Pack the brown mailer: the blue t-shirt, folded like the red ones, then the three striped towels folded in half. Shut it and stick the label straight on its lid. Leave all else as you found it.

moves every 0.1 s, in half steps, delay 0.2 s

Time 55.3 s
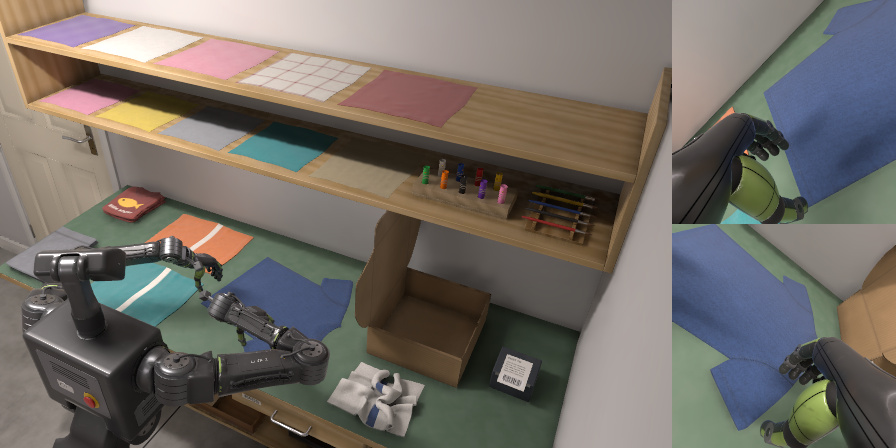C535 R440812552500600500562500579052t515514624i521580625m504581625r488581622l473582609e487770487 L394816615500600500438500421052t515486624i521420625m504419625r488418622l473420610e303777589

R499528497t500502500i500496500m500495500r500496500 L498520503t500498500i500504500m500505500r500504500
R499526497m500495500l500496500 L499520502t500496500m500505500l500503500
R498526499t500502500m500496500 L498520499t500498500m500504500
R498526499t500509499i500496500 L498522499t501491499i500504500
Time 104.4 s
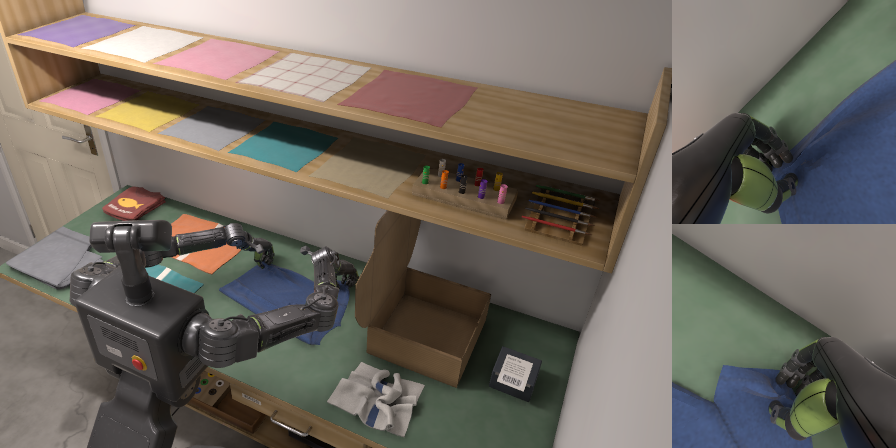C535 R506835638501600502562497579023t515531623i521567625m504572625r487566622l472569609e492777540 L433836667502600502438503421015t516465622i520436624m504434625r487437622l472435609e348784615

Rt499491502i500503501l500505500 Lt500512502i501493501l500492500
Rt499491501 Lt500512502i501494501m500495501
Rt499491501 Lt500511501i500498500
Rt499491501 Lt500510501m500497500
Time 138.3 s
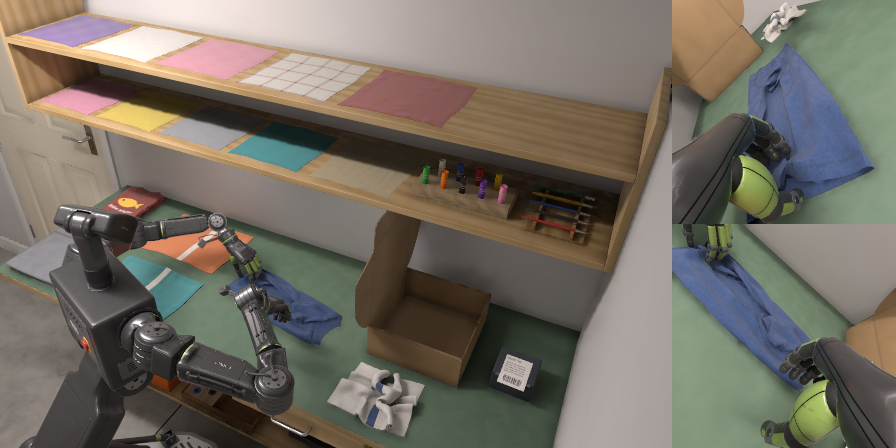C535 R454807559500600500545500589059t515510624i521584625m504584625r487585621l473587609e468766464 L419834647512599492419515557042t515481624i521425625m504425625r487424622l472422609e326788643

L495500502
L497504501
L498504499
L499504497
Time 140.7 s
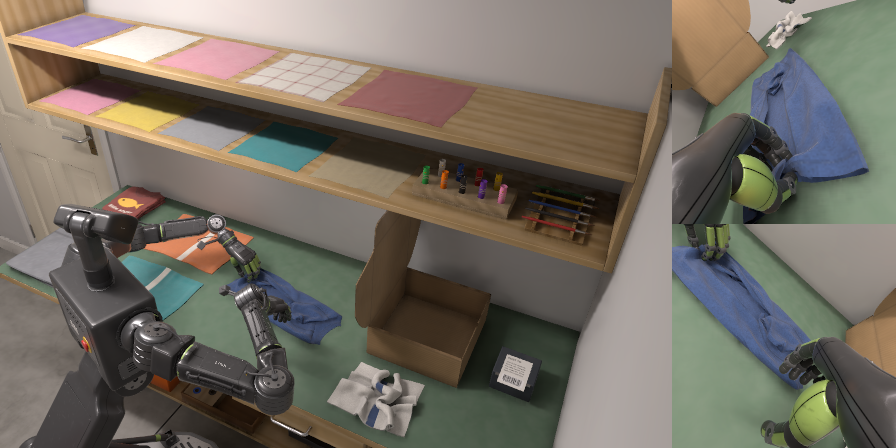C535 R454807559500600500545500589059t515510624i521584625m504584625r487585621l473587609e468766464 L420836646516598489420520556012t516463622i521438624m504435624r487437622l473435609e326790642

L502500497498500499500t500492498i500505500r500501500l500501500
Lt500492498m500503500r500502500l500502500
L500498496i500505499m500503499r500503500l500503500
L500498496501500498500t500497500i500503500m500502500r500503500l500503500
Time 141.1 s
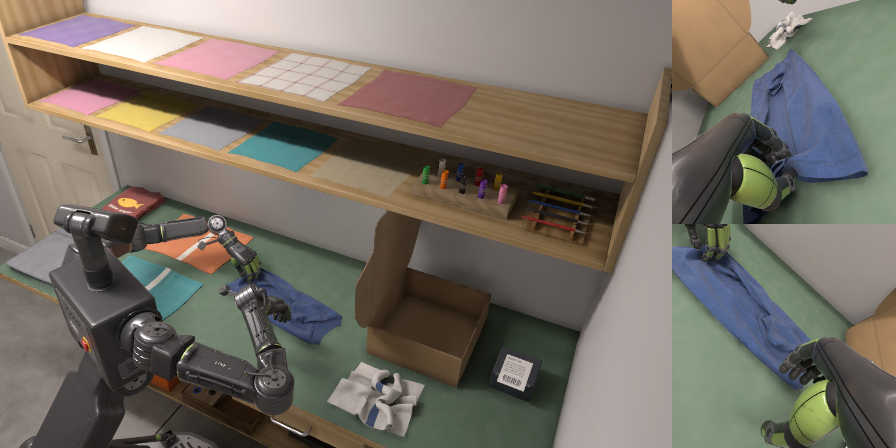C535 R454807559500600500545500589059t515510624i521584625m504584625r487585621l473587609e468766464 L421836646516598488420520556006t516460621i521440624m504438624r487439622l472437609e327790641

Lt500500501i500501500r500503500
Lt500502501m500500501l500502500
Lr500502500l500502500
Lt500503501r500502500
Lt500503501i500500501
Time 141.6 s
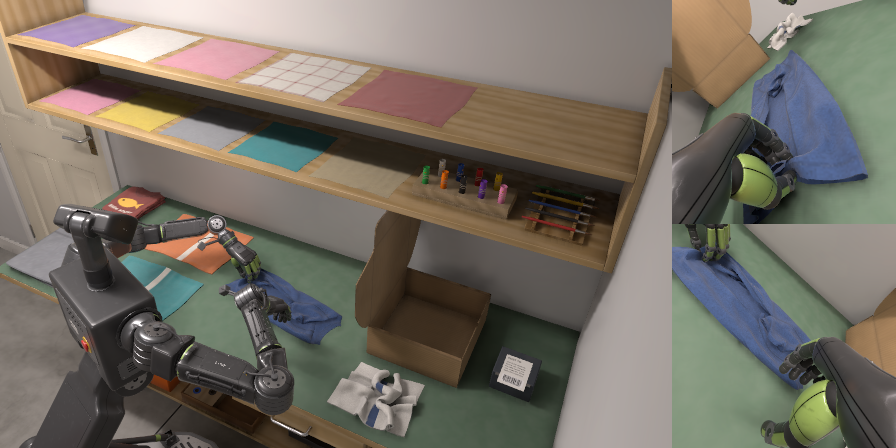C535 R454807559500600500545500589059t515510624i521584625m504584625r487585621l473587609e468766464 L421836646517598488420521556007t515462623i521440625m504439625r487443622l472441609e326790641

hold
Lt500497499i500503499m500502499l500501500
Lt501491497i500507498m500504499
Lt501487496i499508497m500505499r500501500
hold
L498498499l500501500
Lt501488496i500508498m501504499r500501500
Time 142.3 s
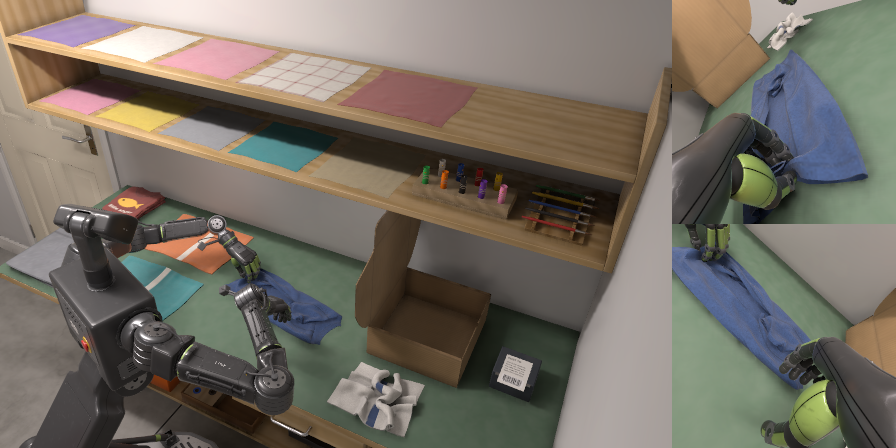C535 R454807559500600500545500589059t515510624i521584625m504584625r487585621l473587609e468766464 L421836646517598489420521556003t515460623i520441625m504441625r487445622l472443609e326790641

Ll500501500
Li500509497r500501500l500501500
Lt501488495m500505498r500502500l500502500
Li499509497
L501496498
L501492498
L502486497501500503500
L503478495503500504500
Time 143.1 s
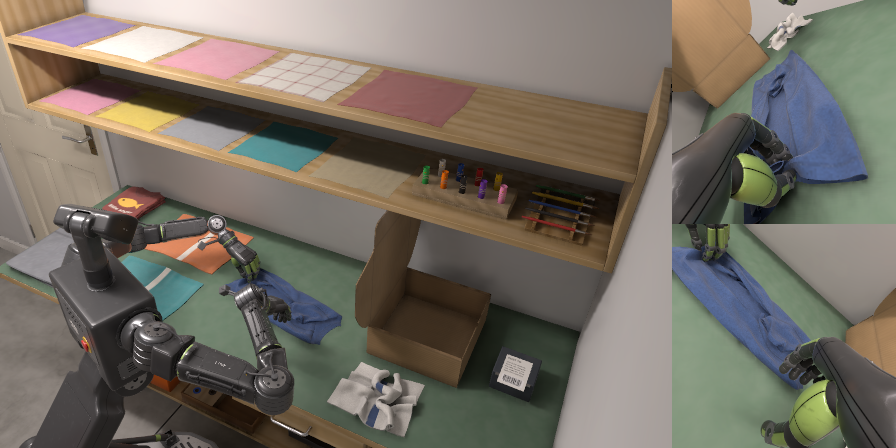C535 R454807559500600500545500589059t515510624i521584625m504584625r487585621l473587609e468766464 L421835646517598488420521556003t515459623i520441625m504442625r487447622l472445609e326790642

L505470491503500504500
L505466491504500505500
L506468494504500505500i500510497
L506472494503500504500
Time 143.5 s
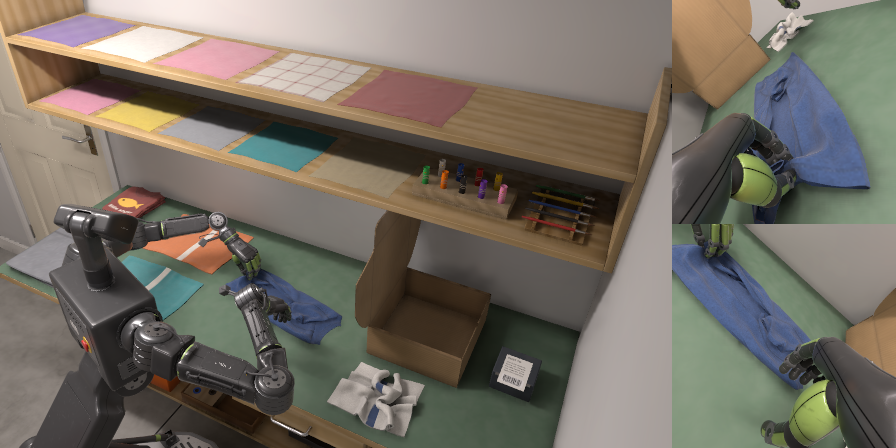C535 R454807559500600500545500589059t515510624i521584625m504584625r487585621l473587609e468766464 L422830644514599490419517556002t515459623i520441625m504443625r487447622l472445609e328787643

L503480495501500503500
L500486496502500501500t501487496
hold
hold
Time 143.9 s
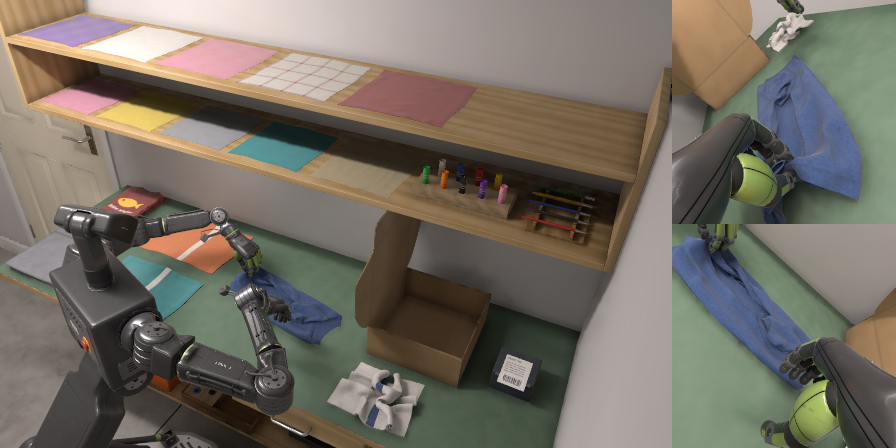C535 R454807559500600500545500589059t515510624i521584625m504584625r487585621l473587609e468766464 L423826643512599492419514557002t515460623i521442626m504443625r487447622l472445609e329785643

Li499511496m500505498r500501500l500501500
hold
hold
Lt501486494r500501500
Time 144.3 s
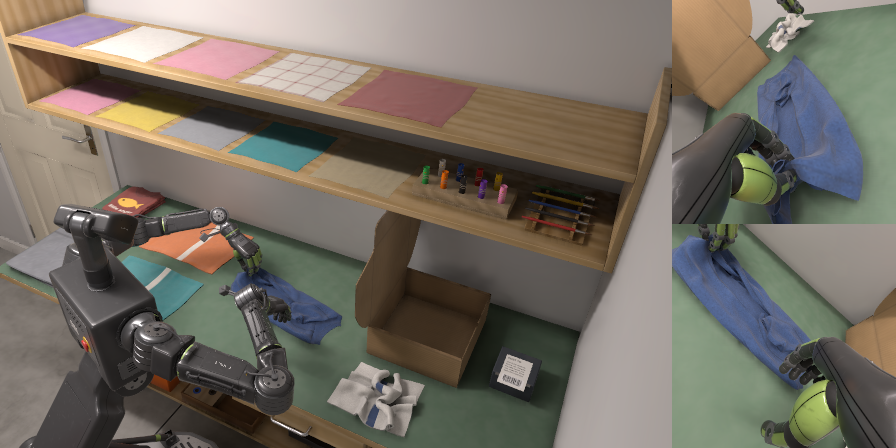C535 R454807559500600500545500589059t515510624i521584625m504584625r487585621l473587609e468766464 L423826644512599492419514557002t515459623i520441626m504443625r487448622l472446609e329785643

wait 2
L501494498501500503500
L502488497503500504500
L507476492504500505500e515478506
L511466488507500508500
L516458484509500512500
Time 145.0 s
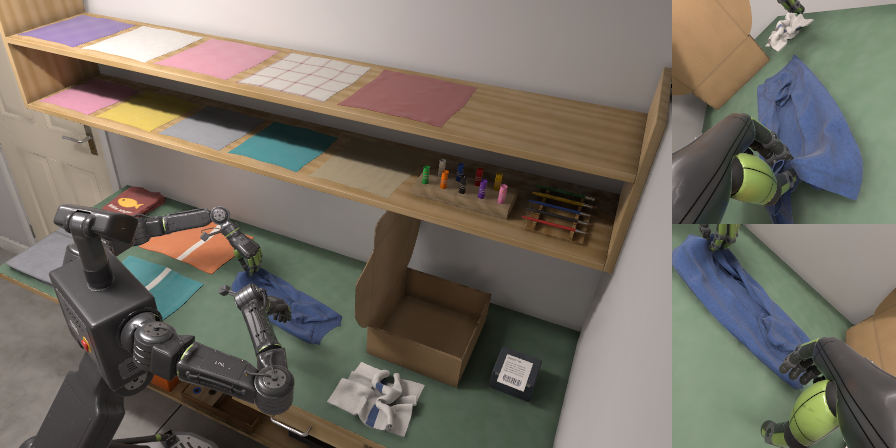C535 R454807559500600500545500589059t515510624i521584625m504584625r487585621l473587609e468766464 L424824643510599493419512557002t515459623i520441626m504443625r487449622l472446609e330782644

L520458481510500515500
L523456479510500515500
L526458478512500516500
L528460474512500516500
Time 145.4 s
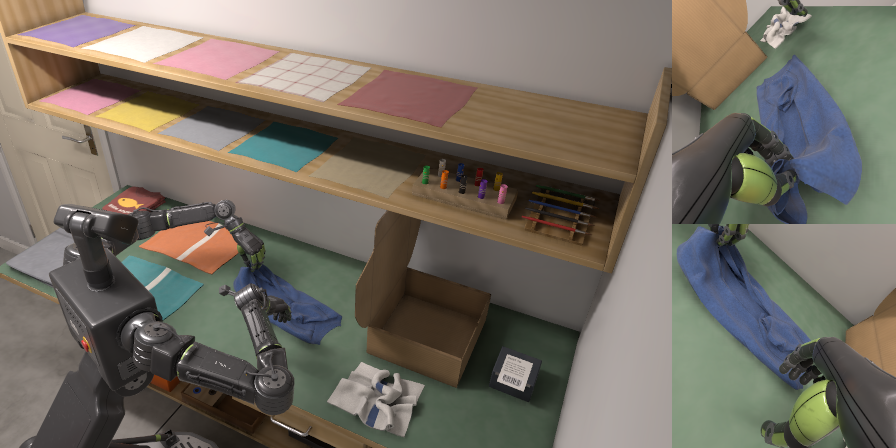C535 R454807559500600500545500589059t515510624i521584625m504584625r487585621l473587609e468766464 L428816640501600500418501557002t515459623i520441626m504443625r487449622l472446609e338775644

L529462473512502516500
L531468474511502513500t502486495
L528474474510500510500
L521480479507500508500
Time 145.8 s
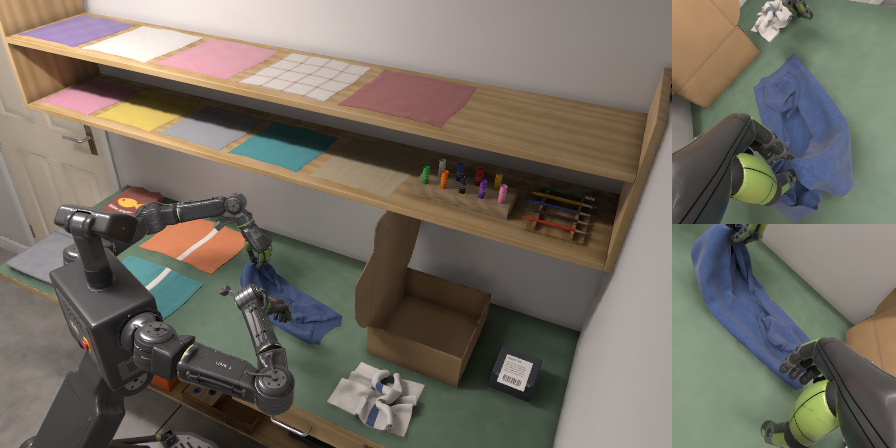C535 R454807559500600500545500589059t515510624i521584625m504584625r487585621l473587609e468766464 L434808635489599508419486557002t515459623i520442626m504443625r487449622l472446609e350768641

L512486486503500506500
L506492494
hold
hold
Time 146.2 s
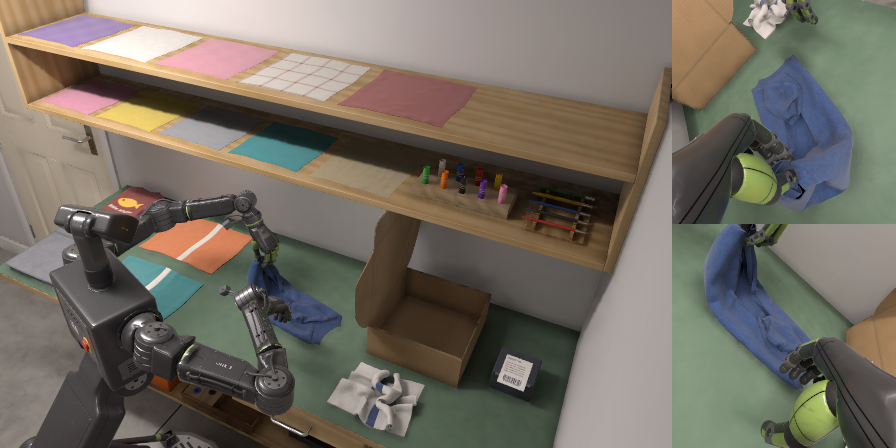C535 R454807559500600500545500589059t515510624i521584625m504584625r487585621l473587609e468766464 L439804632483598512420479556002t515459623i520442626m504443625r487449622l472446609e356765639

hold
hold
hold
L496500500
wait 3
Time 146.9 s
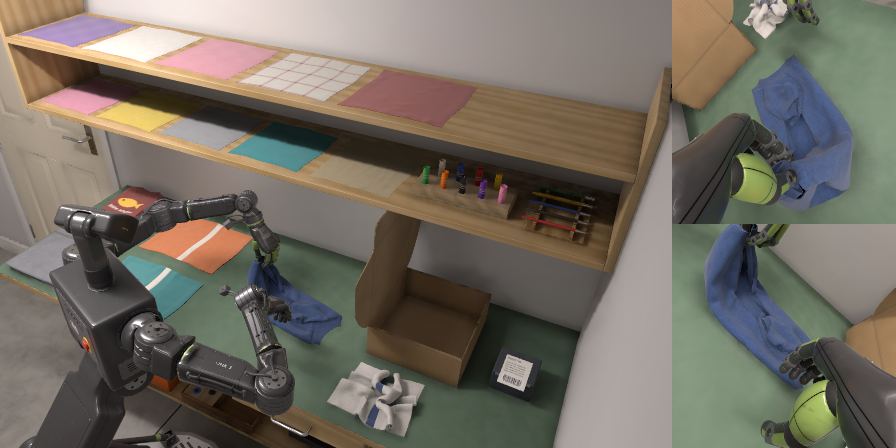C535 R454807559500600500545500589059t515510624i521584625m504584625r487585621l473587609e468766464 L438804632483598512420479556002t515459623i520442626m504443625r487449622l472446609e356765639

B501496500
B503486500
B506473500
L506498494502500501500 B509461500
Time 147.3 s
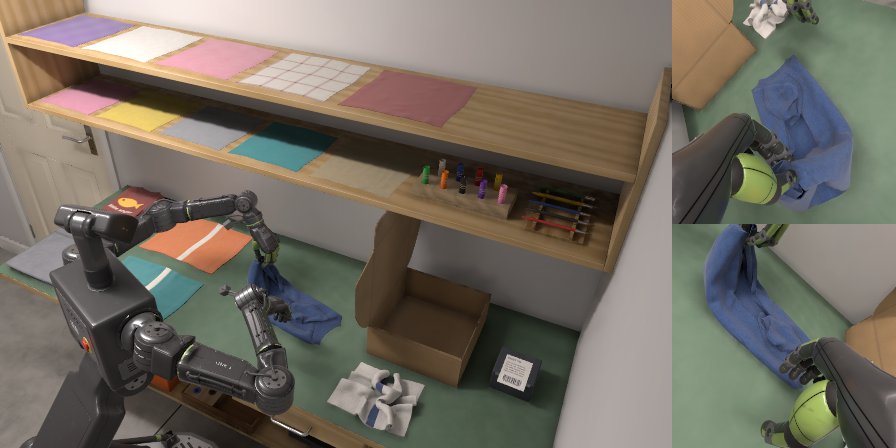C535 R455807559500600500545500589059t515510624i521584625m504584625r487585621l473587609e470766463 L439804631483598511420480556002t515459623i520442626m504443625r487449622l472446609e358765637

B511452500
B512446500
B512445500
B511447500
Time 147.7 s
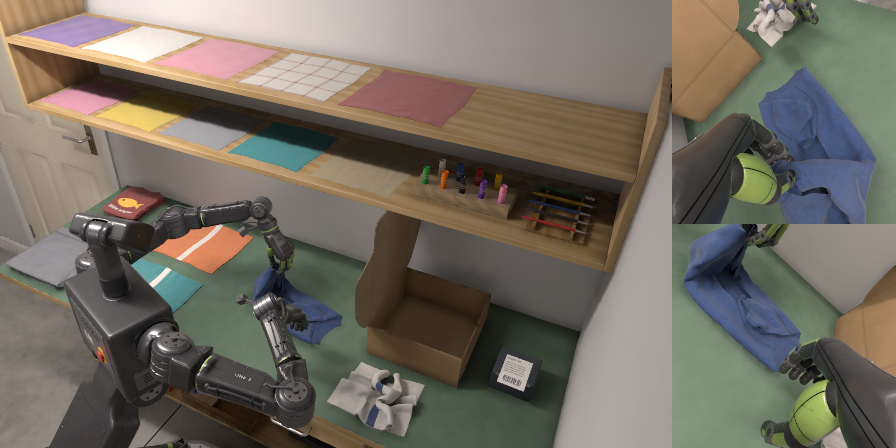C535 R473807546500600500545500589059t515510624i521584625m504584625r487585621l473587609e486766451 L457804619483598512420479556002t515459623i520442626m504444625r487449622l472446609e375765626

B510451500
B509459500
B507469500
B504481500
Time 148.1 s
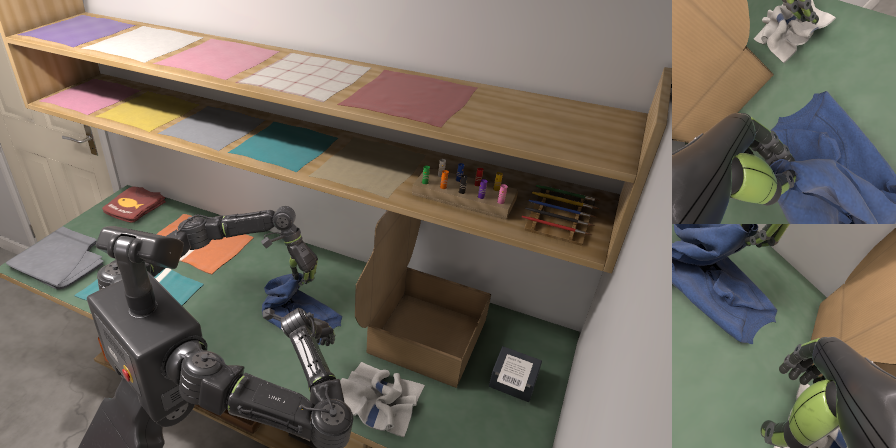C535 R490807534500600500545500589059t515510624i521584625m504584625r487585621l473587609e504766439 L475804606483598512420479556002t515459623i520442626m504444625r487449622l472446609e392765614

hold
hold
hold
hold
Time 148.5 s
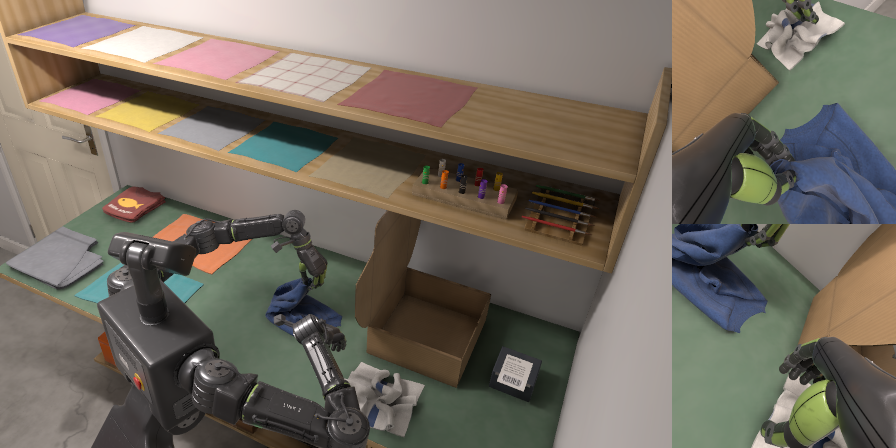C535 R494807531500600500545500589059t515510624i521584625m504584625r487585621l473587609e509767437 L479804604483598512420479556002t515459623i520442626m504444625r487449622l472446609e396765611

hold
hold
hold
hold
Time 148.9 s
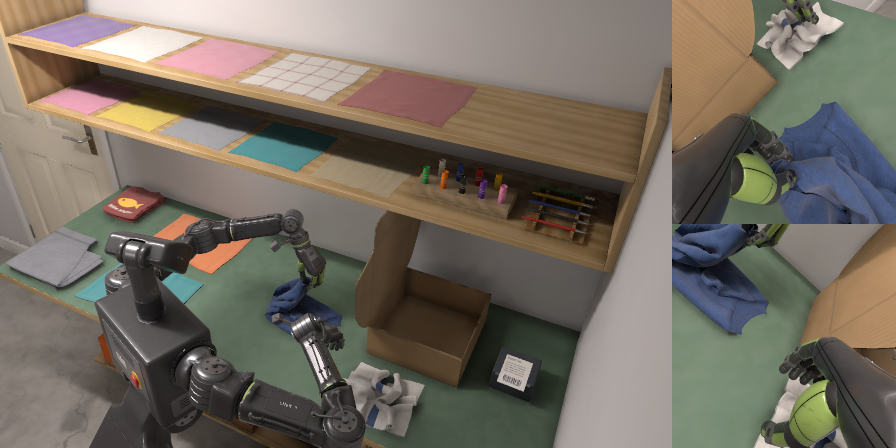C535 R494807531500600500545500589059t515510624i521584625m504584625r487585621l473587609e508766436 L479804604483598512420479556002t515459623i520442626m504444625r487449622l472446609e397765611

hold
B500502500
B497510500
B493523500
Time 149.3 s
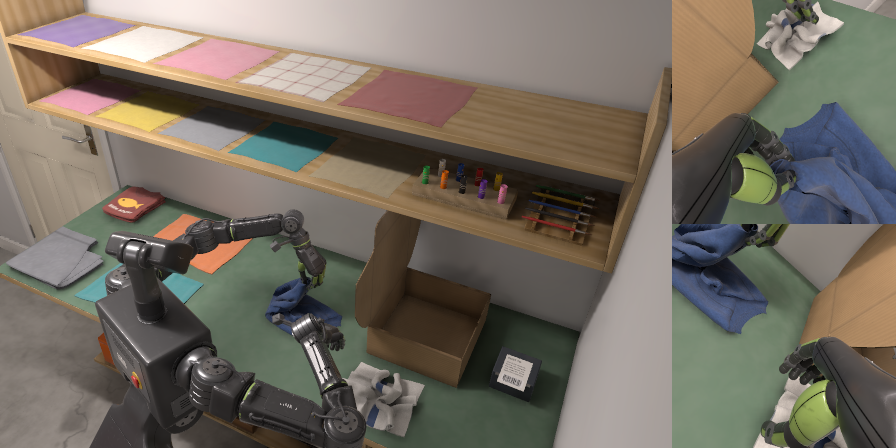C535 R494807531500600500545500589059t515510624i521584625m504584625r487585621l473587609e508766436 L479804604483598512420479556002t515459623i520442626m504444625r487449622l472446609e396765611

B489536500
B487547500
B484555500
B483558500
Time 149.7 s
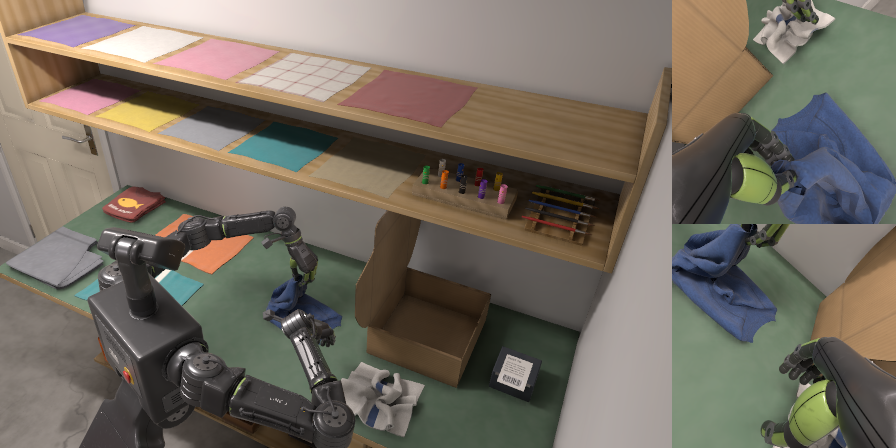C535 R481807539500600500545500589059t515510624i521584625m504584625r487585621l473587609e496767445 L466804611483598512420479556002t515459623i520442626m504444625r487449622l472446609e383765619

B484556500
B486550500
B488541500
B492529500
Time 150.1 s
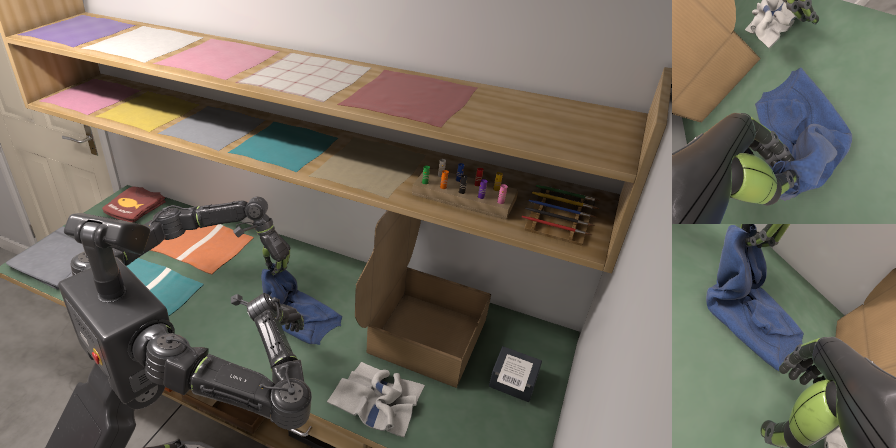C535 R459807552500600500545500589059t515510624i521584625m504584625r487585621l473587609e474766457 L444804625483598512420479556002t515459623i520442626m504444625r487449622l472446609e362765631

B496515500
hold
hold
hold
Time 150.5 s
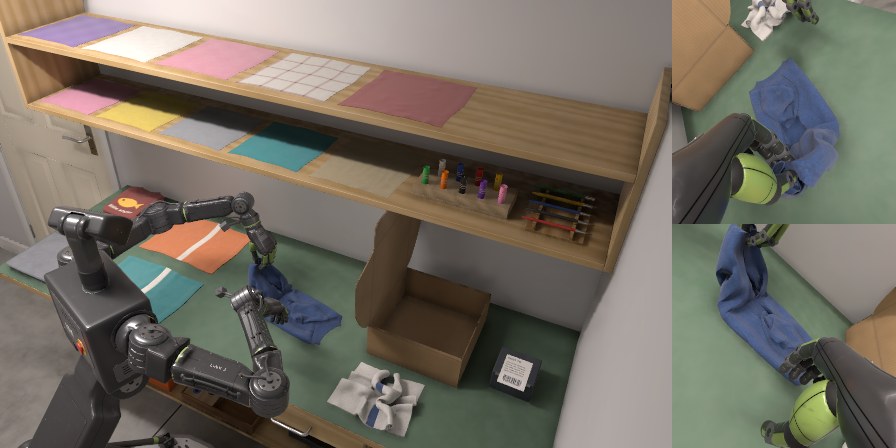C535 R452807557500600500545500589059t515510624i521584625m504584625r487585621l473587609e467766461 L437804629483598512420479556002t515459623i520442626m504444625r487449622l472446609e356765635

hold
hold
hold
hold
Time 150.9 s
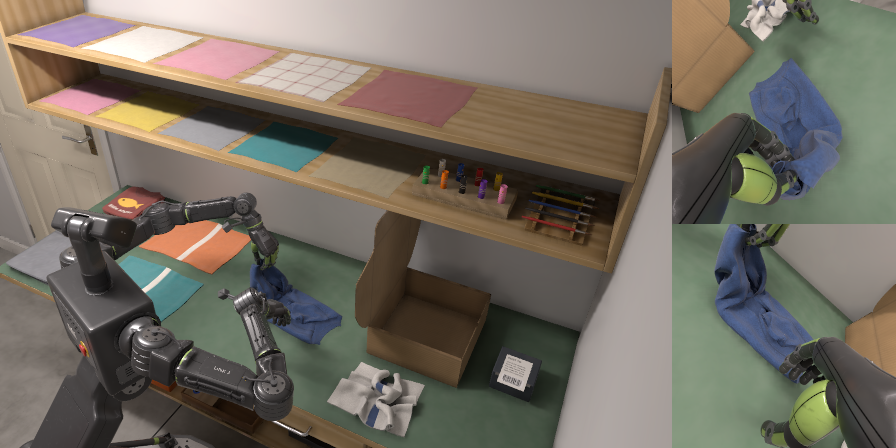C535 R453807556500600500545500589059t515510624i521584625m504584625r487585621l473587609e467766461 L438804629483598512420479556002t515459623i520442626m504444625r487449622l472446609e355765636

hold
hold
hold
L493498505
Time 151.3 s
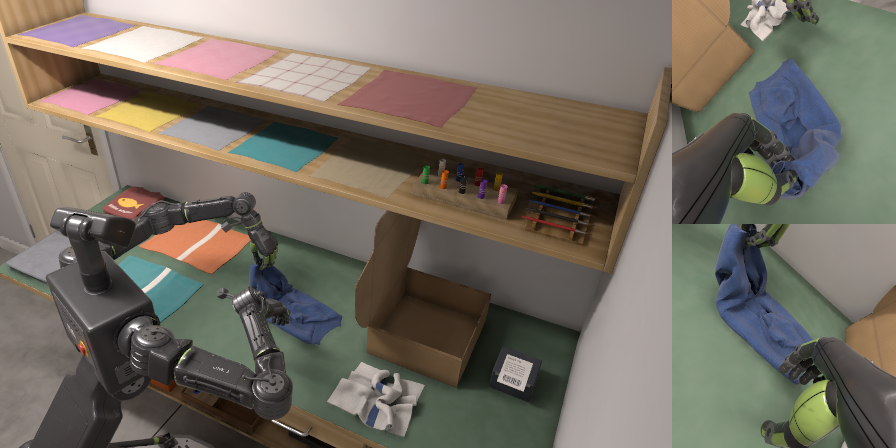C535 R453807556500600500545500589059t515510624i521584625m504584625r487585621l473587609e467766461 L438804629483598512420479556002t515459623i520442626m504444625r487449622l472446609e355765636

L490500510
L484502521
L478506527
L473512533
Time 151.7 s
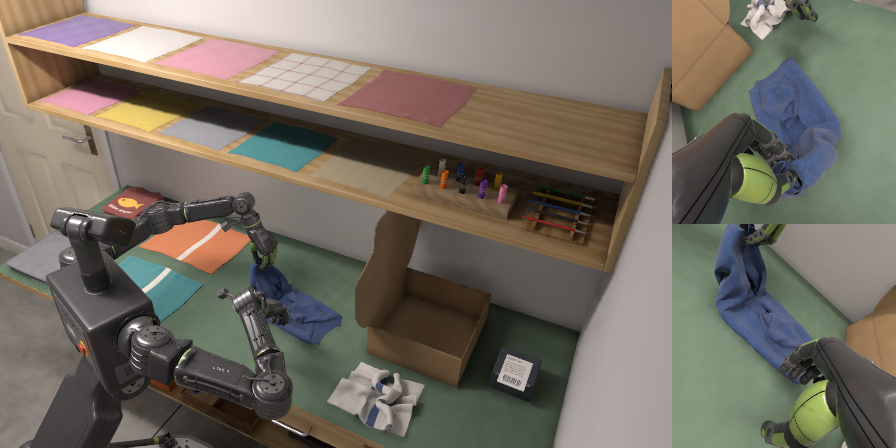C535 R453807556500600500545500589059t515510624i521584625m504584625r487585621l473587609e467766461 L436805631483598512420479556002t515459623i520442626m504443625r487449622l472446609e354765636

L471516532
L469518531
L472522526
L475526520
